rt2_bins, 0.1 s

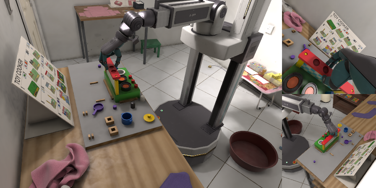R 701 -18 1009, 0 -4 -100, 97 -26 1, 30, tips 15 23 122, 24 68 123, 6 68 123, -8 28 65, -17 31 57. Base. Camera 1079 712 1473, -49 -62 -61, -81 59 4

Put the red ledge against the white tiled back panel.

0 128 128 126 128 128 128 213 128 128 128 128 128 128 128 128 128 128 128 128 128 128 128 128 128 128
